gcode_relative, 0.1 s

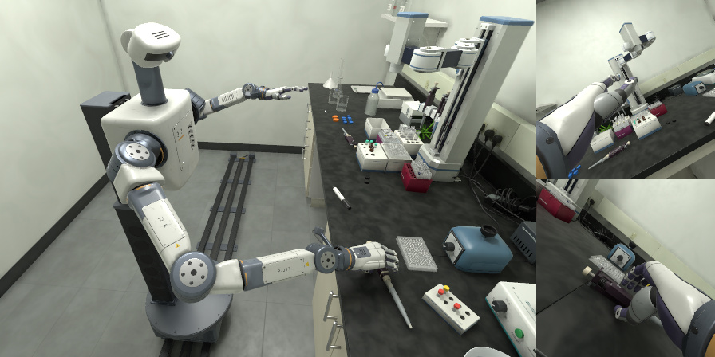R 769 -245 31, 56 17 -81, 77 24 59, 43, tips 15 17 123, 21 76 126, 4 75 125, -13 76 122, -28 78 109. L 470 425 248, 72 -33 -61, -63 6 -77, 41, tips 69 -87 87, 33 -138 102, 5 -148 108, -22 -139 104, -48 -117 90. Base. Camera 491 -789 705, -8 81 -58, 99 11 1

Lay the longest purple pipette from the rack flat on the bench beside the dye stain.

T1 G91 G1 X-3.8 Y-1.1 Z7.8 A0.2 B0.1 C0.0 S59.6
T1 M100 (thumb) 0.3 -2.3 0.0
T1 M100 (index) 0.0 1.2 0.1
T1 M100 (middle) 0.0 1.4 0.0
T1 M100 (ring) 0.0 1.7 0.0
T1 M100 (little) -0.3 1.4 0.0
T2 G91 G1 X0.0 Y0.0 Z0.0 A0.0 B0.0 C0.0 S40.7
